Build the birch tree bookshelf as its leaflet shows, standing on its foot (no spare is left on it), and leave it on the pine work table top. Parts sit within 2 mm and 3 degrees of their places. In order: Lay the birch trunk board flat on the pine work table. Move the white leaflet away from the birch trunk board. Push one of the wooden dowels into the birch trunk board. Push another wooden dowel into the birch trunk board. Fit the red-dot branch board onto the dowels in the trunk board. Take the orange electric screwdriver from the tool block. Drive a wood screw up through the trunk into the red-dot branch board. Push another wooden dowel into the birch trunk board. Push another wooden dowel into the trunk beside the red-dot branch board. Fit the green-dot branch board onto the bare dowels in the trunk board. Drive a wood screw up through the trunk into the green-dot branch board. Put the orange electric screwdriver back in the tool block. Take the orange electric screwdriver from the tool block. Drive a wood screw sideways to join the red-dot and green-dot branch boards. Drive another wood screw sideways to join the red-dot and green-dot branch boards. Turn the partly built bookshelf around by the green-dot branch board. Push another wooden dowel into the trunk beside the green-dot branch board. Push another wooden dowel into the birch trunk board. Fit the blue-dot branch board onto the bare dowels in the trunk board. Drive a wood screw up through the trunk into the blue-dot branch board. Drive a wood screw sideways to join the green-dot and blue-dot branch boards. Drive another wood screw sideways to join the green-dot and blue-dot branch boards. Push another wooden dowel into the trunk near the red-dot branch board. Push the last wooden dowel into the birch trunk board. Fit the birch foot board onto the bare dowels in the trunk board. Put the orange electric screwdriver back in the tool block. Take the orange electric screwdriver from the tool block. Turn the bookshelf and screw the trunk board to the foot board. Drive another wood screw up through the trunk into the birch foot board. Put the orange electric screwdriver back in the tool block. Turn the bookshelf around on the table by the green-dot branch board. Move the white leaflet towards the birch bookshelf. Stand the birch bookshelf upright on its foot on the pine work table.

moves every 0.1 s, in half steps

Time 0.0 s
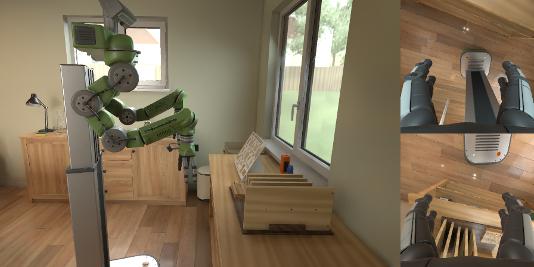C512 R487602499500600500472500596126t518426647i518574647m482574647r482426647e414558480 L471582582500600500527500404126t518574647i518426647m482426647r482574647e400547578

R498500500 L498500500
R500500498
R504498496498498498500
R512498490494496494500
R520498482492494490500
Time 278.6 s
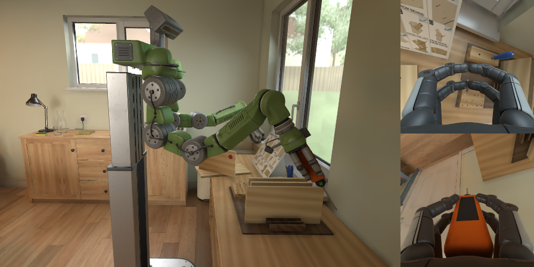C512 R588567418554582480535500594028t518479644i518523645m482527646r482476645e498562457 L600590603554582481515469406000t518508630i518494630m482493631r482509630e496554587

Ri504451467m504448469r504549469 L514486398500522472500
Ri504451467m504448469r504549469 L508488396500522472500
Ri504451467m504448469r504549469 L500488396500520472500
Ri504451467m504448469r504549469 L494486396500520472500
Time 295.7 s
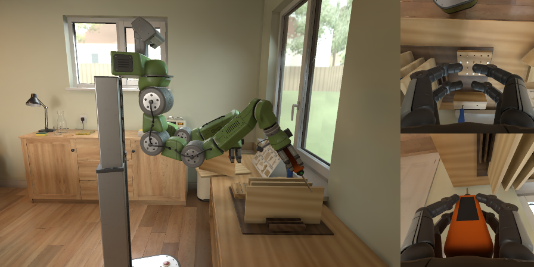C512 R592575461557582495510500600028t518479644i518523645m482527646r482476645e495571476 L551607560503600500500500600015t518516630i518485631m482485630r482515630e477574572

R496444502i504451468m504448469r504549469e504452500 L496446502e502450500
R496446502i504451468m504448469r504549469e504450500 L496450502e502450500
R496456502i504451468m504448469r504549469e500456500 L496458502e502458500
R496472502i504451468m504448469r504549469e498468500 L498474500e502472500
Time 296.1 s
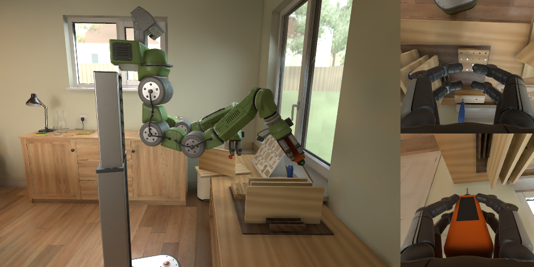C512 R591566461557582495509500600028t518479644i518523645m482527646r482476645e495561476 L551598560503600500500500600015t518516630i518485631m482485630r482515630e477564572

Ri504451468m504448469r504549469
Ri504451468m504448469r504549469
Ri504451468m504448469r504549469
Ri504451468m504448469r504549469
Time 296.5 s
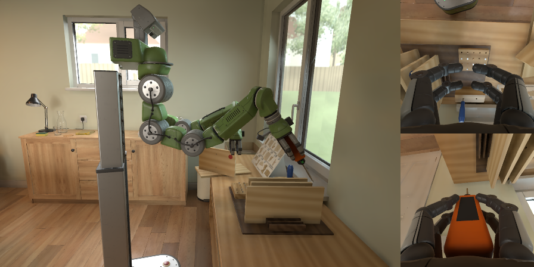C512 R592565461557582495510500600028t518479644i518523645m482527646r482476645e495560476 L551597560503600500500500600015t518516630i518485631m482485630r482515630e477563572

R496494502i504451468m504448469r504549469
Ri504451468m504448469r504549469 B503499500
Ri504451468m504448469r504549469 B511496500
Ri504451468m504448469r504549469 L498498502 B522493500
Ri504451468m504448469r504549469 B527491500
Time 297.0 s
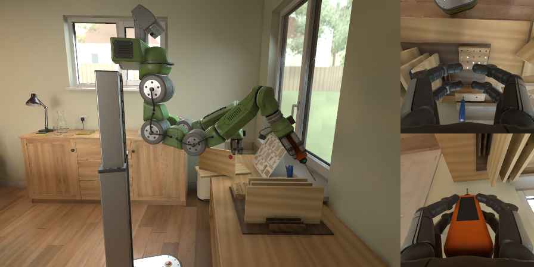C512 R593564461557582495510500600028t518479644i518523645m482527646r482476645e499560476 L553597559504600500500500600015t518516630i518485631m482485630r482515630e482562571

Ri504451468m504448469r504549469 B522493501
Ri504451468m504448469r504549469 B511496501
Ri504451468m504448469r504549469
Ri504451468m504448469r504549469
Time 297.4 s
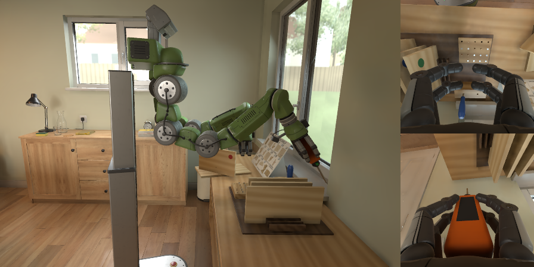C512 R605567461556583495509500600028t518479644i518523645m482527646r482476645e506560476 L564598559502600500500500600015t518516630i518485631m482485630r482515630e488562571

Ri504451468m504448469r504549469
Ri504451468m504448469r504549469
Ri504451468m504448469r504549469
Ri504451468m504448469r504549469
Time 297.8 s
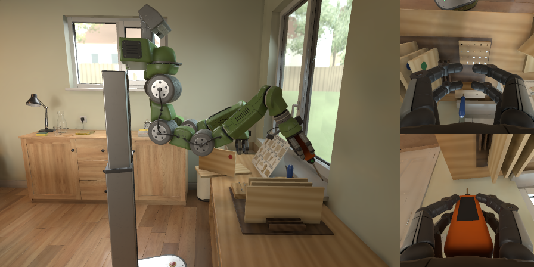C512 R601565461557582495509500600028t518479644i518523645m482527646r482476645e505560476 L560597559504600500500500600015t518516630i518485631m482485630r482515630e488562571

Ri504451468m504448469r504549469
Ri504451468m504448469r504549469
Ri504451468m504448469r504549469
Ri504451468m504448469r504549469
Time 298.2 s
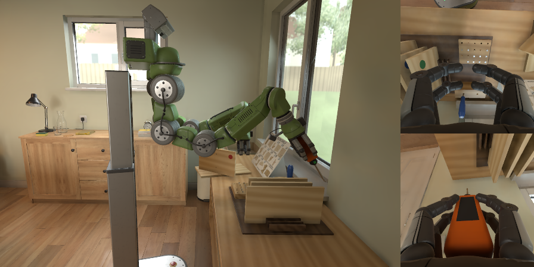C512 R603565461557582495509500600028t518479644i518523645m482527646r482476645e505560476 L562597559503600500500500600015t518516630i518485631m482485630r482515630e488562571

R496496502i504451468m504448469r504549469 L496506502500506500500
Ri504451468m504448469r504549469 L498518504500514500500
Ri504451468m504448469r504549469 L496530506500524500500e494516504
Ri504451468m504448469r504549469 L492538506500530500500e488516504
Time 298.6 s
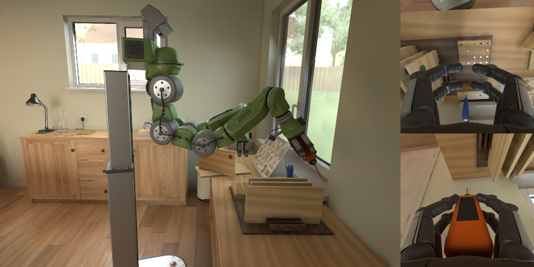C512 R602565461557582495509500600028t518479644i518523645m482527646r482476645e506560476 L561600559503600500507500600015t518516630i518485631m482485630r482515630e487565571

Ri504451468m504448469r504549469 L488544506500534500500e484518504
Ri504451468m504448469r504549469 L488544506500536498500
Ri504451468m504448469r504549469 L490544506500536498500
Ri504451468m504448469r504549469 L490544506500536498500
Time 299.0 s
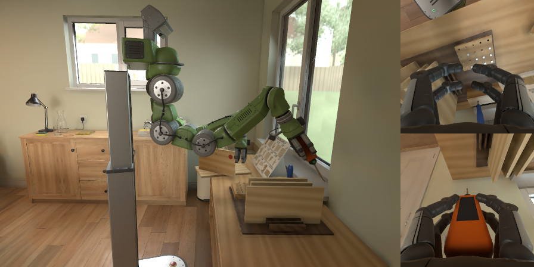C512 R602565461557582495509500600028t518479644i518523645m482527646r482476645e506560476 L559610560503600499535500594015t518516630i518485631m482485630r482515630e484569572

Ri504451468m504448469r504549469 L490546508500536500500
Ri504451468m504448469r504549469 L490544506500536500500
Ri504451468m504448469r504549469 L490544506500536498500
Ri504451468m504448469r504549469 L490544506500536498500
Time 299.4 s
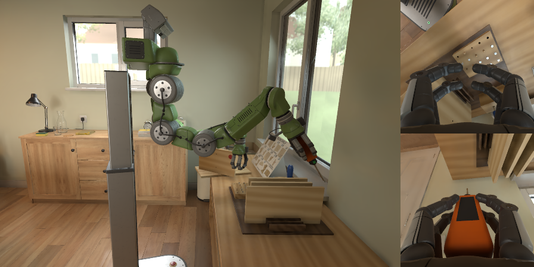C512 R603565461557582495509500600028t518479644i518523645m482527646r482476645e506560476 L558620562503600498558500581015t518516630i518485631m482485630r482515630e481575573

Ri504451468m504448469r504549469 L490544506498536500500
Ri504451468m504448469r504549469 L490544506498536500500
Ri504451468m504448469r504549469 L490546508500536498500
Ri504451468m504448469r504549469 L490546506500536498500
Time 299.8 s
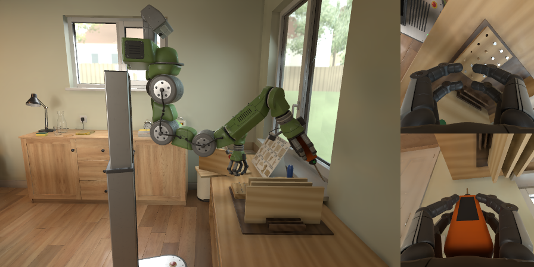C512 R602565461557582495509500600028t518479644i518523645m482527646r482476645e506560476 L556630563502600497578500563015t518516630i518485631m482485630r482515630e479578574

Ri504451468m504448469r504549469 L490544506500536498500
Ri504451468m504448469r504549469 L490544506500536498500
Ri504451468m504448469r504549469 L490542506500536500500
Ri504451468m504448469r504549469 L492540506500532500500
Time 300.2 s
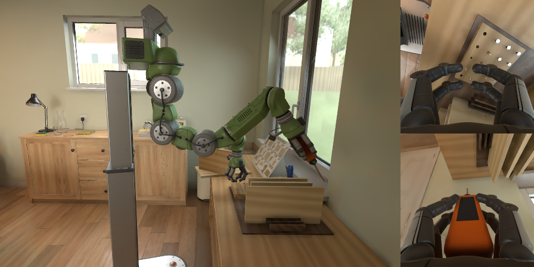C512 R602565461557582495509500600028t518479644i518523645m482527646r482476645e506560476 L555640564501600497592500540015t518516630i518485631m482485630r482515630e477581574

Ri504451468m504448469r504549469 L492532506500526498500
Ri504451468m504448469r504549469 L494522504500518498500
Ri504451468m504448469r504549469 L496510502500510498500
Ri504451468m504448469r504549469
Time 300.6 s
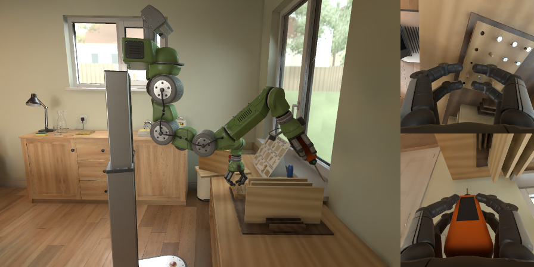C512 R602565461557582495509500600028t518479644i518523645m482527646r482476645e506560476 L554645564501600497596500527015t518516630i518485631m482485630r482515630e476582575

Ri504451468m504448469r504549469
Ri504451468m504448469r504549469
Ri504451468m504448469r504549469
Ri504451468m504448469r504549469 L498502502
Ri504451468m504448469r504549469 L498506502
